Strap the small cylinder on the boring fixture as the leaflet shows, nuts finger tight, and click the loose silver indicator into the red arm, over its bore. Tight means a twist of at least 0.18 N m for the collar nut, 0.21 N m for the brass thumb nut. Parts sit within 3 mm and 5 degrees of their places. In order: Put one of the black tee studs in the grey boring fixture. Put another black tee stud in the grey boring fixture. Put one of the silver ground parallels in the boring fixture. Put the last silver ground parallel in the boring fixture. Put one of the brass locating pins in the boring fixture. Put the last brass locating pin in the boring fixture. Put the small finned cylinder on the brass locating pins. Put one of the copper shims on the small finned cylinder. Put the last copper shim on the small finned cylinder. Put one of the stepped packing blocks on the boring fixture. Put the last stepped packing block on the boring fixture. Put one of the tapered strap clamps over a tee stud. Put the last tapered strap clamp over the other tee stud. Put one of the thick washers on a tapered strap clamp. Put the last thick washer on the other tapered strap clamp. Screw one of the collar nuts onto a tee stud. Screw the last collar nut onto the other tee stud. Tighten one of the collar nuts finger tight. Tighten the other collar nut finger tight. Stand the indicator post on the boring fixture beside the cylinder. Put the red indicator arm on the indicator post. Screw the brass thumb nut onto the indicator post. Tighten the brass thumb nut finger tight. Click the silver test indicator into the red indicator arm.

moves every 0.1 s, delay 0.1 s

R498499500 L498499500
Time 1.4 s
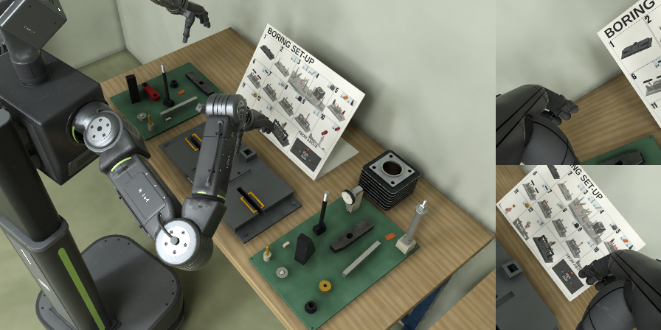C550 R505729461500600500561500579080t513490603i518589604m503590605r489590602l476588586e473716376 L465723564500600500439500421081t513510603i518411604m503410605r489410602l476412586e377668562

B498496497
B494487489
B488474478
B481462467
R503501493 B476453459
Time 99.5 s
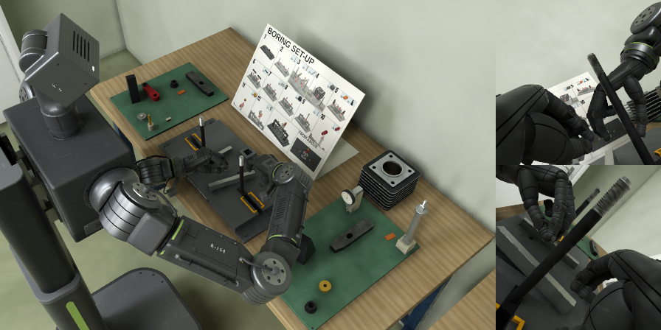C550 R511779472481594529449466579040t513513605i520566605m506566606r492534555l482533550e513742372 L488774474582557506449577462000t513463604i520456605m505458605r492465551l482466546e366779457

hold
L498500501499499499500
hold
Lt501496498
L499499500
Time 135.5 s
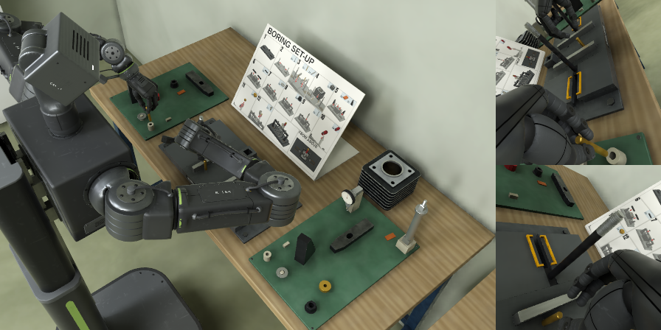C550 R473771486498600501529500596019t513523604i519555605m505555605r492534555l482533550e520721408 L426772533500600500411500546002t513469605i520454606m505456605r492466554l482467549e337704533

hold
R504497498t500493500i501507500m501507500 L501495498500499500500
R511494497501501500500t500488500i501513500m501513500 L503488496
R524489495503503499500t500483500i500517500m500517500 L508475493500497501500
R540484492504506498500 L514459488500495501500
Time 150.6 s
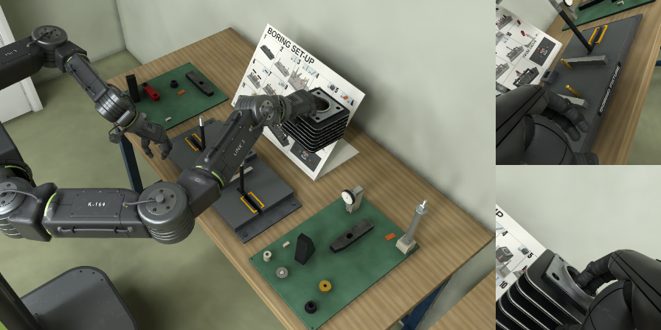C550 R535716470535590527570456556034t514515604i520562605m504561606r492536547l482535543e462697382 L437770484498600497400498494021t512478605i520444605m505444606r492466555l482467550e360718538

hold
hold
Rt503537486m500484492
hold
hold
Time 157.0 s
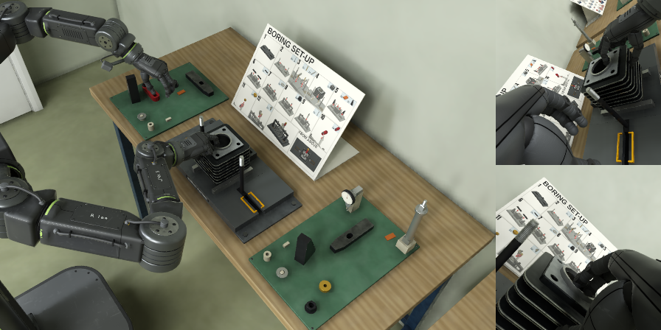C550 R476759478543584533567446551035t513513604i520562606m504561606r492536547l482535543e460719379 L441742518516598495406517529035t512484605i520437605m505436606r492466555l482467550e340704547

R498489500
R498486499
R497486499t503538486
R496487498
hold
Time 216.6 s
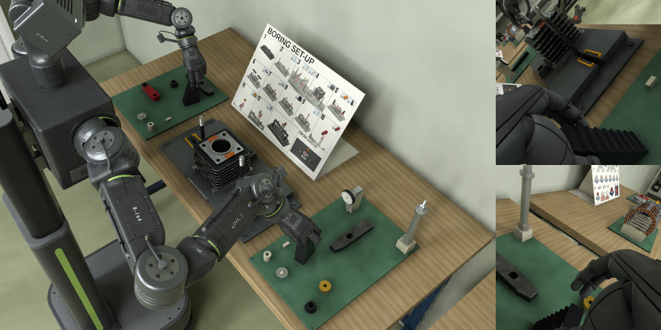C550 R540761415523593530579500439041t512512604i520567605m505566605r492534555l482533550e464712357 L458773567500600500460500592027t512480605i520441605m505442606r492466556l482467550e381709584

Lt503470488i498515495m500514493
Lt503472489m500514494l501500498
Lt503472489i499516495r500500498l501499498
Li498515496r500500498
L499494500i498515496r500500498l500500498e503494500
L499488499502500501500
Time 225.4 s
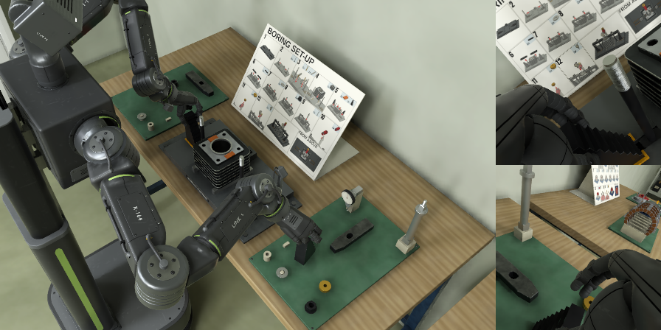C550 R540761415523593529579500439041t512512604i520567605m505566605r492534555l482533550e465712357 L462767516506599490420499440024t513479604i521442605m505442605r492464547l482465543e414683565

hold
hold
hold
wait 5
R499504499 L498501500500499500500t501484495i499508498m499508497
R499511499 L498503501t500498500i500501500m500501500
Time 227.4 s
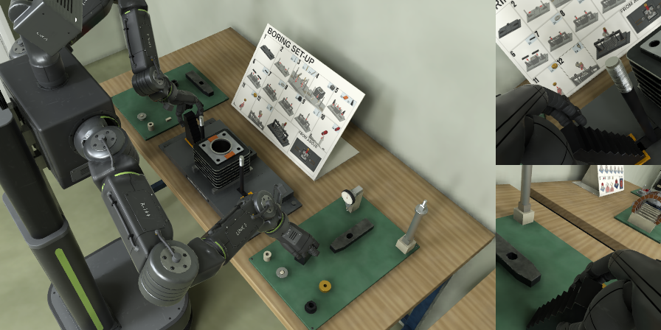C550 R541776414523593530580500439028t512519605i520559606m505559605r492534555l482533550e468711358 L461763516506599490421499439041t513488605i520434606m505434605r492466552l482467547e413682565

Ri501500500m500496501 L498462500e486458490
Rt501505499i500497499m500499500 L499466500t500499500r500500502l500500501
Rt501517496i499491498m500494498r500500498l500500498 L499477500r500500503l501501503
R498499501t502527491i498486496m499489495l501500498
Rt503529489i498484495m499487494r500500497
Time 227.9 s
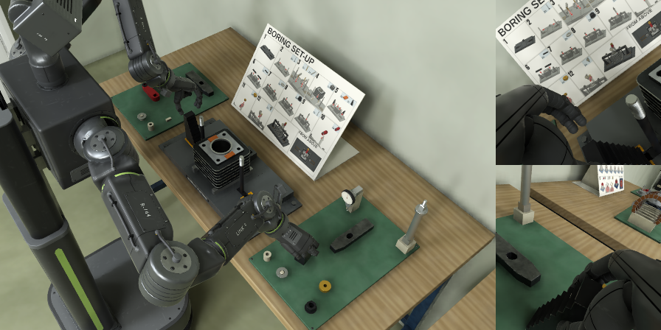C550 R541776414523593530580500439025t512520604i520558605m505558605r492534554l482533549e468711358 L461753516506599490421499439040t513487605i520434606m506434605r492466555l482468549e409670563

R499498500t503529490i498483495m499486495l501500498
R499494500t503528490r500500498
R499488500501500502500r500500498l500500498
R499479499505500506500r500500498l500500498
R500471499509500511500
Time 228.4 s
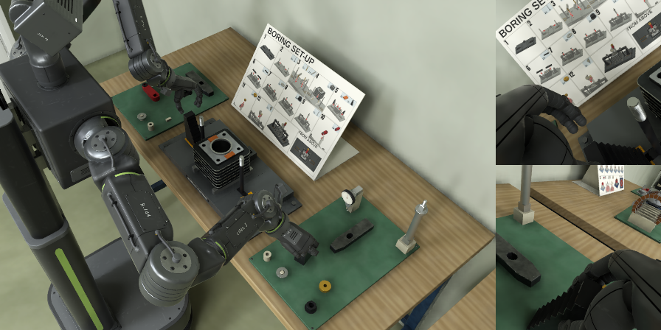C550 R541774414521593531579502439024t511520604i520557606m504557605r492534551l483533546e467711358 L462753516506599490421499439040t513487605i520434606m506434605r492466556l482468550e409670563

R499470499510500513500t505529489i498485495m500487494r499500498l500500498
R499475500510500511500
R499480499507500508500
Rt506529489r500501498l500501499e497505499
hold
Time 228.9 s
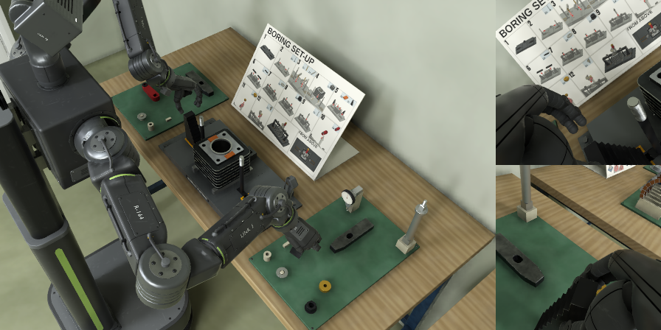C550 R541766414508591541578520440024t510520604i519557606m505558605r491534549l482533544e465711357 L462753516506599490421499439040t513487605i520434606m506434605r492466556l482468550e408670563

hold
hold
hold
hold
hold
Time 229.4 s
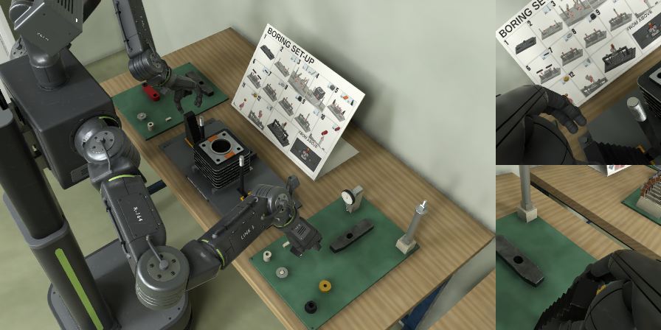C550 R541766414508591541578520440024t510520604i519557606m505558605r492534548l482534544e465712357 L462753516506599490421499439040t513487605i520434606m506434605r492466556l482468550e408670563

L498499501
Rt507529489i498484494r500501499l500501499
L497499502
hold
hold
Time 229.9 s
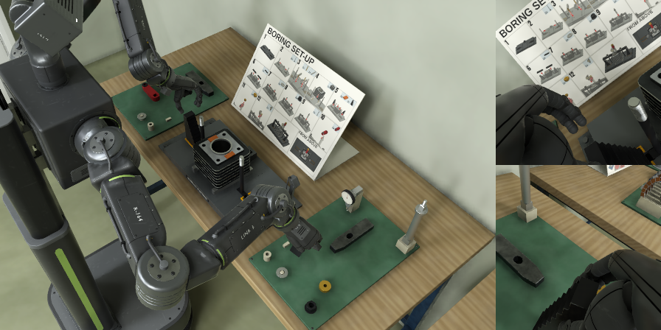C550 R541766414508591541578520440024t511520604i519557605m505557605r492535547l482535543e465712357 L461753516506599490421499439040t513487605i520434606m506434605r492466556l482468550e408670563

hold
L498500500
hold
R496495503500497499500 L498501504t500503500i500498500m500498500
R492494509500492499500 L498502513
R487492516500485500500 L498506528501499501500t500502500
R483491523500480500500 L498510545502499501500e476507520
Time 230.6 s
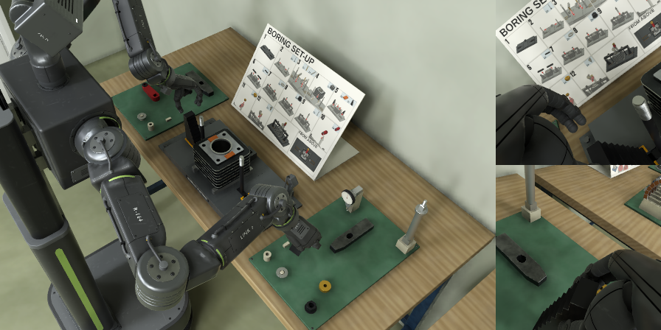C550 R539765416506591541581520445024t512520604i519557605m504557605r492535547l482535543e464712356 L461754519506599491421499439044t513489605i520433606m506433605r492466556l482468550e406670565

R480489527500476500500 L499514560502499501500
R479489529500474500500 L499516569503500501500e459523534
R479489530500473500500 L499517574503500502500e453537538
R479489530500472500500 L498517576504500502500e451545537
R478489531501472500500 L497518577504499502500e452546531
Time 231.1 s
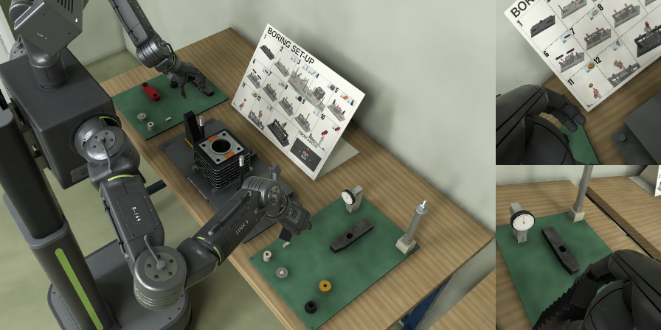C550 R532763427492591540595520475024t512520604i519557605m504557605r492535547l482535543e464711356 L462760544504600493421499439044t513489605i520432606m506432605r492466556l482468550e391680577

R478489531501472500500 L497519577e456540523
R478489531501473500500 L497519577504499501500e465532515
R478489531501473500500 L498518576504499501500e470528511
R479489531501473500500 L498519573504499501500e479523507
R479489531500473500500 L498522567503499501500e485519505
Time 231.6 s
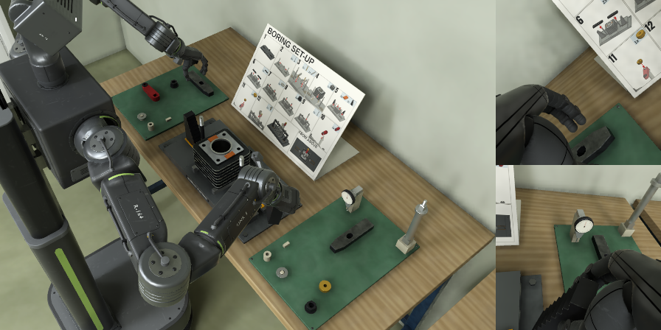C550 R523760439478591535597520511024t512520604i519557605m504557605r492535547l482535543e467710358 L461767573501600498422499438044t513489605i520432606m506432605r492466556l482468550e376693584

R479489531500472500500 L498524553502500501500e494517503
R478489531500472500500 L499525534e502514501
R478489531501472500500 L499521517501500500500e504513501
R478490531501473500500 L499514506e505508500
R481495527501477500500i499484495m500488496r500501500 L499506502
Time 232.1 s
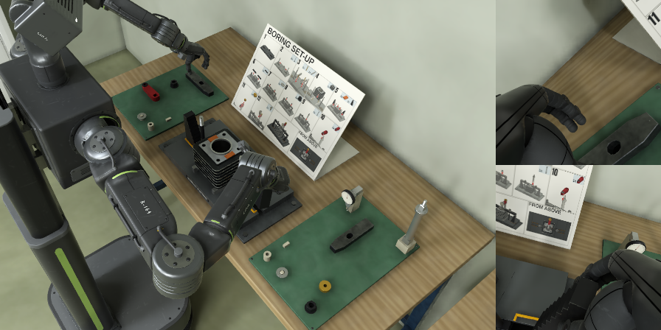C550 R515757450467591525587519545024t512520604i519557605m504557605r492535547l482535543e474708361 L461776587500600499422499438044t513489605i520432606m506432605r492466556l482468550e375698585

R485505520500483500500
R490510512500489500500
hold
hold
hold
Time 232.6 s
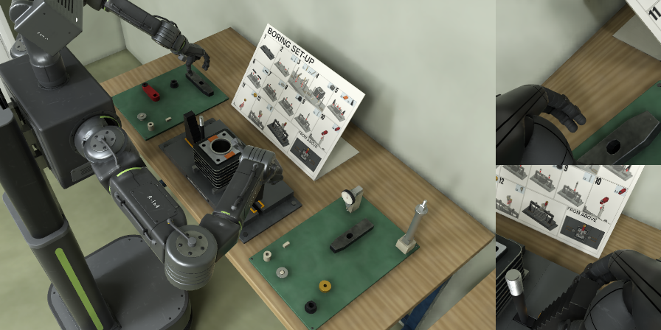C550 R511760455463591519579519559024t512520604i520557606m505558606r492536547l482535543e478708364 L461777587500600500422500438044t513489605i520432606m506432605r492466556l482468550e375698585

hold
R499497500
hold
R499500500
R499505499500501500500
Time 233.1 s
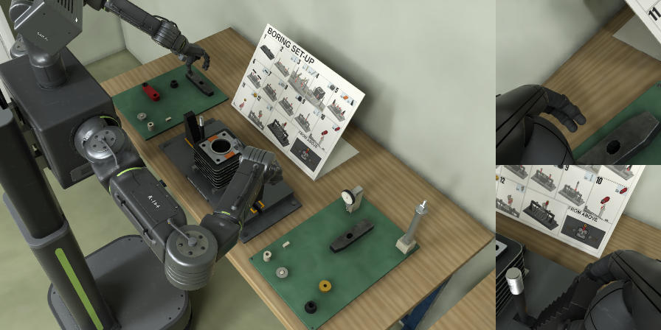C550 R511760455463591519579519559024t512520604i520557606m505558606r492536547l482535543e478708364 L461777587500600500422500438044t513489605i520432606m506432605r492466556l482468550e375698585

R499511499
R499514499
R499515499500501500500
R499513499
R499509501
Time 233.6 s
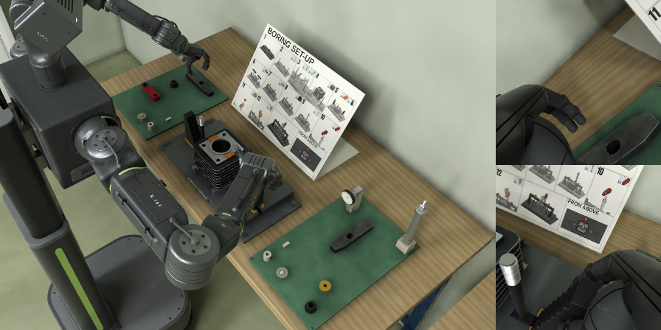C550 R511766455463591520579519558024t512520604i520557606m505558606r492536547l482535543e478708365 L461777587500600500422500438044t513489605i520432606m506432605r492466556l482468550e375698585

R498505503
R498501505
R498498506
R500498505502500501500
R502498502504500503500
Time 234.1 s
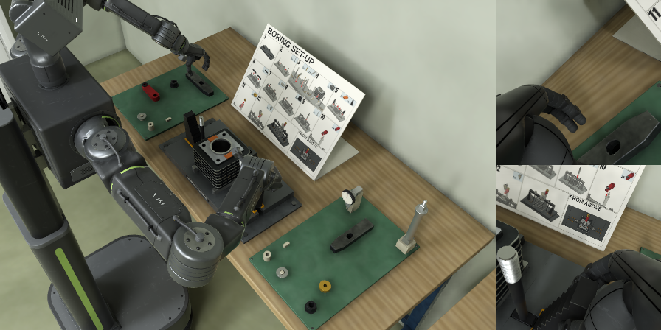C550 R511768457463591520579519558024t512520604i520557606m505558606r492536547l482535543e480707366 L461777587500600500422500438044t513489605i520432606m506432605r492466556l482468550e375698585

R505500499506500504500
R507501497507500505500
R507501497506500504500
R506500497505500503500
R501499497505500500500
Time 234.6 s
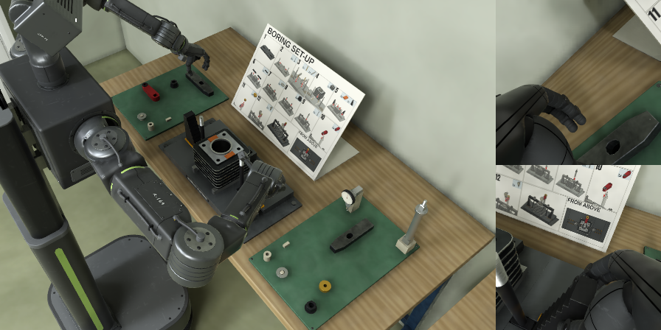C550 R514769456458587527578519560024t513520604i520557606m505557606r492536547l482535543e480708366 L461777587500600500422500438044t513489605i520432606m506432605r492466556l482468550e375698585

R496498495506500495500
R492499493508501491500
R489500491510501487500
R489501491509500488500
R491501492507500492500
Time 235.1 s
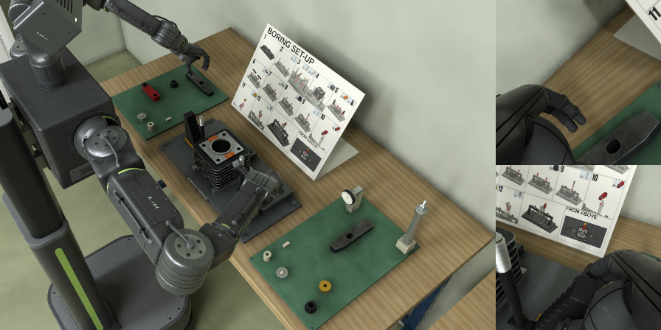C550 R512770454467588536579505561024t513520604i520557606m505557606r492536547l482535543e473708361 L461777587500600500422500438044t513489605i520432606m506432605r492466556l482468550e375698585

hold
hold
R498500499
R498500499500500500500
hold
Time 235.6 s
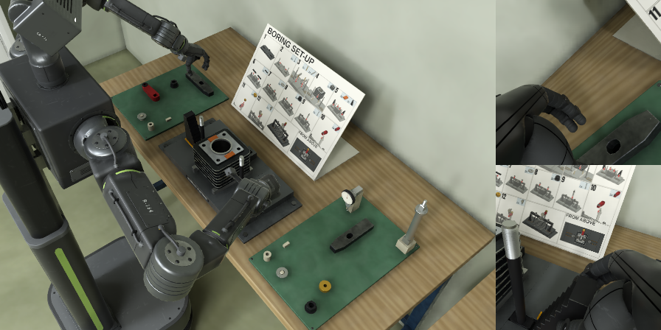C550 R510770453470587539579500561024t513520604i520557606m505557605r492536547l482535543e470709359 L461777587500600500422500438044t513489605i520432606m506432605r492466556l482468550e375698585

Rt503529489m500488495
hold
R500497499
hold
hold
hold
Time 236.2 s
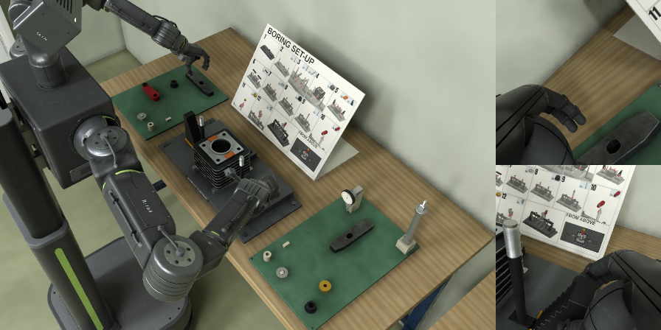C550 R510770453470587539579500561024t513520604i520557606m505557605r492536547l482535543e470709359 L461777588500600500422500438044t513489605i520432606m506432605r492466556l482468550e375698585

R499497499
hold
hold
hold
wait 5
R498501501t502518495i498490497m500493497 L499508500
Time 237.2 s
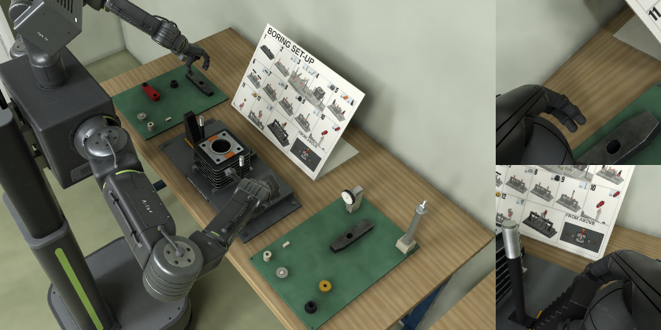C550 R511770453470587539579500561024t512520604i520557606m505557605r492536547l482535543e470709359 L461777587500600500422500438044t513489605i520432606m506432605r492466556l482468550e375698585

R498502501500499500500t500503500i500498500m500499500 L499517500
Rt500499500i500501500m500501500 L500527500
R499502500t500499500i500502500m500502500 L500532500t500497500i500503500m500503500
Rt500499500i500502500m500502500 L501531500t500494500i500505500m500505500
Rt500498500i500503500m500503500 L500527500i500505500m500505500
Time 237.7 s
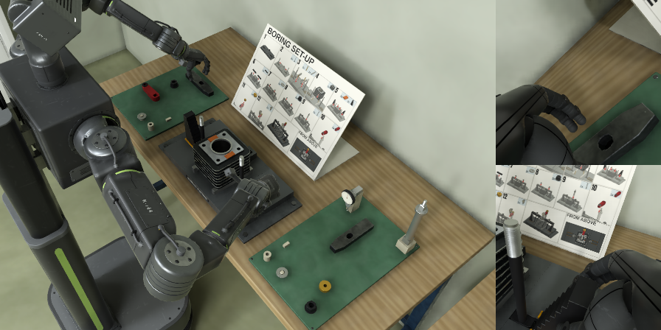C550 R510770453470587538579500561029t512518605i520559606m506559605r492536547l482535543e471709360 L461785587500600499422499438042t513488605i520434606m506434605r492466556l482468550e378704585

Rt500494499i500507500m500507500r500499502l500500501 L499517500t500495500i500506500m500505500
R499499500t500494500m500506500r500499503l500499502 L498509500t500496500i500506500m500505500
Rt500496500r500497504l501498505 Lt500496500i500506500m500505500
R499498500t500499500r500499505l500499503 Lt500496500i500501500m499500500
R499492500t500501500 L498501499500501500500t500497499i500503499m500502499
